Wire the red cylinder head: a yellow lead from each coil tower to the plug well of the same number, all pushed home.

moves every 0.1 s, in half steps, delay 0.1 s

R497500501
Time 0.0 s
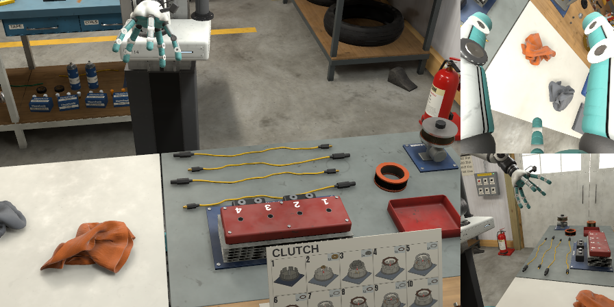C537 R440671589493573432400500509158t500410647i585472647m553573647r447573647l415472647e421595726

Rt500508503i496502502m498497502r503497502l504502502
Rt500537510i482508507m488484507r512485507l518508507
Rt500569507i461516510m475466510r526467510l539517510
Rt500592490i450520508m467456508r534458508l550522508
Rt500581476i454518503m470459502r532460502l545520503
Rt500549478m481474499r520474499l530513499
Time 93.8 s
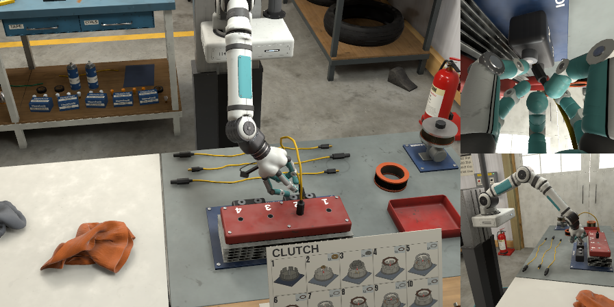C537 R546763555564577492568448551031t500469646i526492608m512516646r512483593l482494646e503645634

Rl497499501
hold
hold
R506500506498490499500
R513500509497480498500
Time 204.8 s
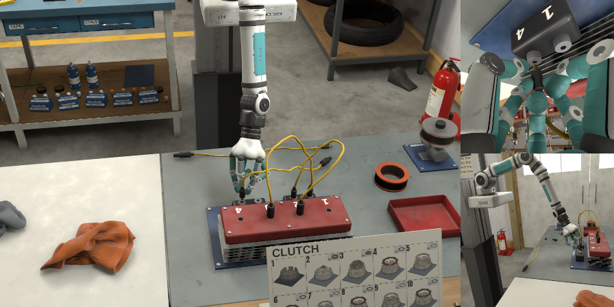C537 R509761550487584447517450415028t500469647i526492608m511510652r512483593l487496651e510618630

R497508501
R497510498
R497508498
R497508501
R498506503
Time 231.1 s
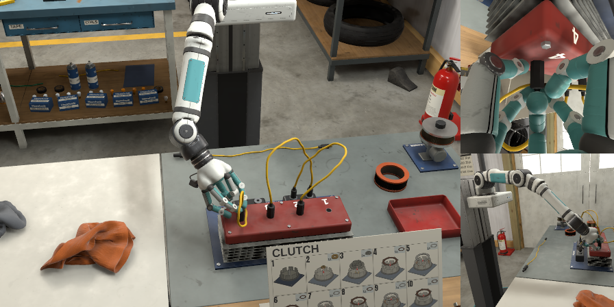C537 R503753519558568456580442515031t500469647i526492608m498519647r512483593l482508648e482650626

hold
hold
R507532507
R512514501
R512496496
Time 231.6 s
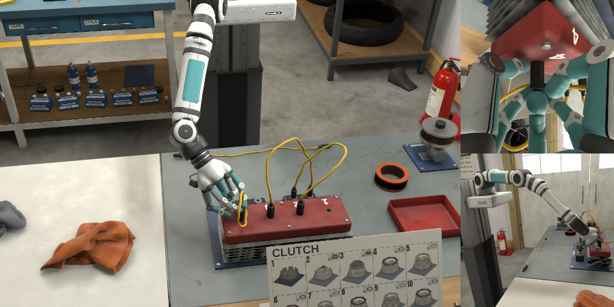C537 R503752519558568456580442515031t500469647i526492608m499518647r512483593l483507648e482650626

R509486497
R506492499l514499493
R501498503m495486492l511503494
hold
Rm495487492l511503493
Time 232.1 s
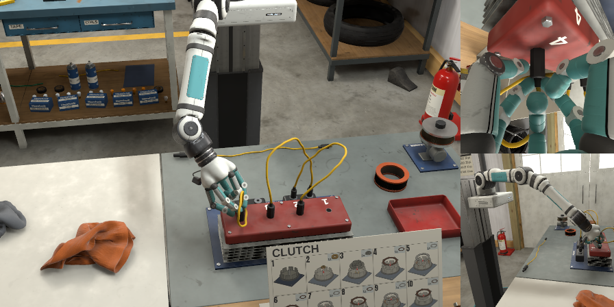C537 R506749517557570458581442514026t500469647i526492608m509506646r512483593l492494646e484647626

Rm504502499l495497500
Rm506509501l490497501
Rl489497501
Rm506509500l489498500
Rm505510500l489498500
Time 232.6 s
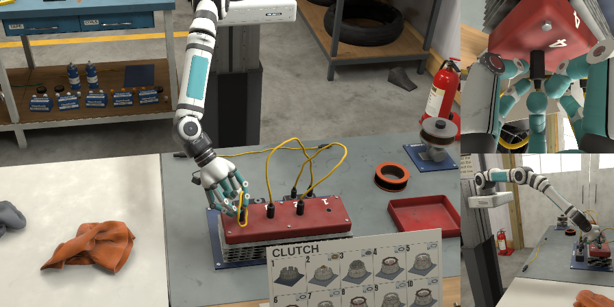C537 R505750517557571458581443513030t500469647i526492608m513511646r512483593l486492647e484646626

Rm502507500l494500500
Rm500504501l497501500
hold
Rm498500500
Rl500501500
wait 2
R482494519
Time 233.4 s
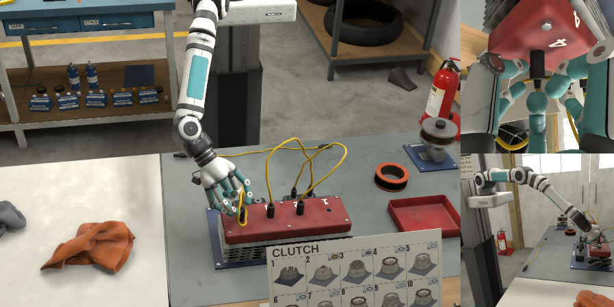C537 R505750517557571458581443514035t500469647i526492608m515520647r512483593l477492646e484646626

R465492539504502498500
R452490564513510492500
R454492587523518484500
R473496602533524476500
R498502611539528473500
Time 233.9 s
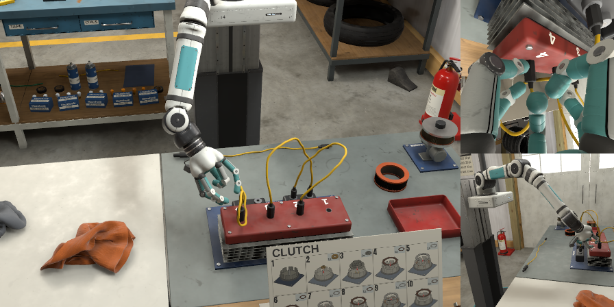C537 R496748530558571460578437502035t500469647i526492608m514520647r512483593l477492647e478634628

R521508613541530474500
R538512609543530476500
R548514604545530475500
R556516600546528478500
R565516598547528480500
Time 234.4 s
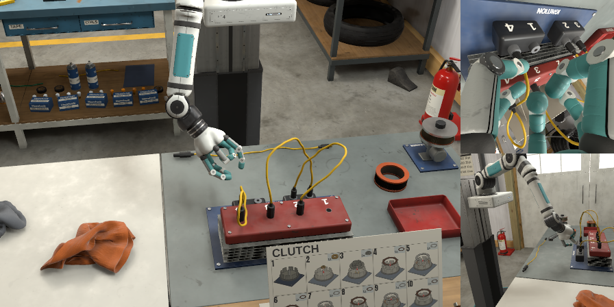C537 R502751560565569469555429456035t500469647i526492608m514520646r512483593l477492647e476621632

R570518597547528480500
R572520594548528482500
R576522591547528483500
R578520588548528486500
R578522588549528487500
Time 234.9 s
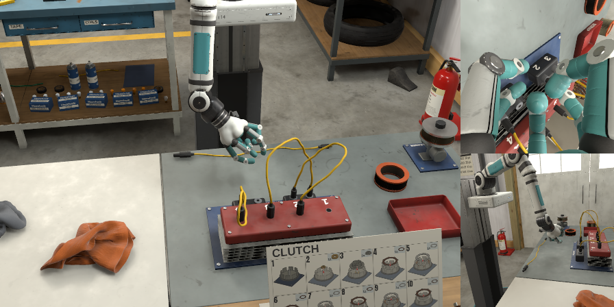C537 R522756586570569481526451417035t500469647i526492608m514520646r512483593l477492647e484617631

R580522586548528489500
R581524585547528490500
R580526582549528492500
R581526580550528493500
R581526577551526495500
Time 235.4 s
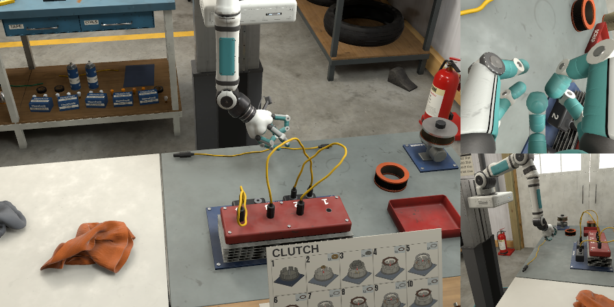C537 R544763609573568493497493400035t500469647i526492608m514520646r512483593l477492647e498620629

R579528576550526497500
R576530570549528499500
R574532566549528502500
R566532556547526502500
R555532544542522502500
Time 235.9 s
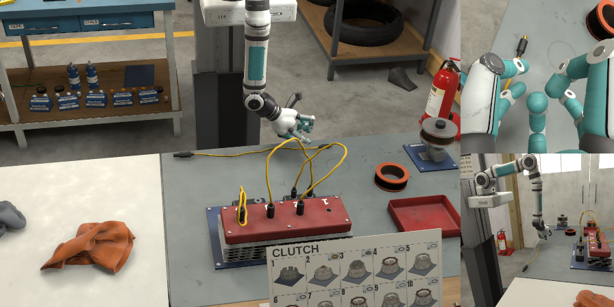C537 R566772629574567506471539413035t500469647i526492608m514520646r512483593l477492647e519628629

R536530529535518502500
R522524517525514502500
R509512508513508502500
hold
hold
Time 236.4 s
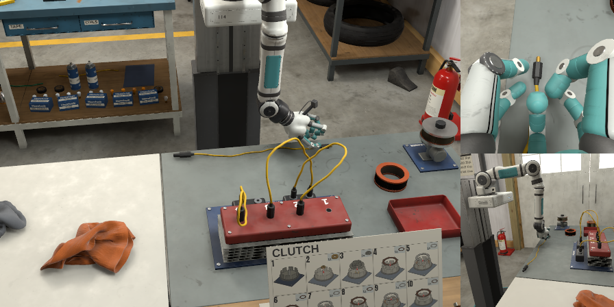C537 R576779637574566514458561433035t500469647i526492608m514520646r512483593l477492647e528636630

hold
hold
R497498501
R496498499
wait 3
R510508507499506497500
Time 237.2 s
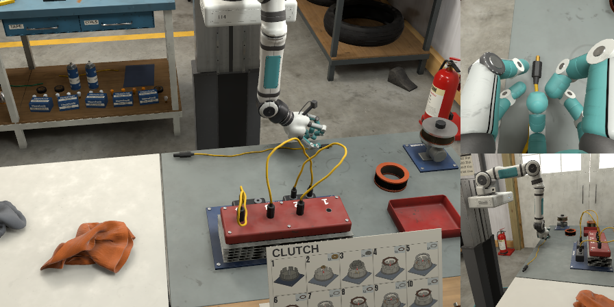C537 R575779636574566514458561433035t500469647i526492608m514520646r512483593l477492647e528636630

R521518509499512497500
R525524509501512498500
R524524507
R518520505498502499500
R512512503
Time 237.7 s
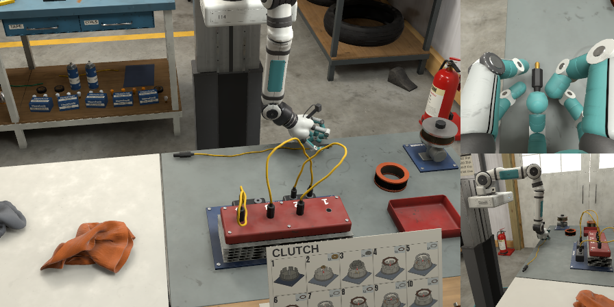C537 R581784637575565509454562436035t500469647i526492608m514520646r512483593l477492647e533641632

R505506503
hold
hold
hold
Rm494491500l510503500
hold
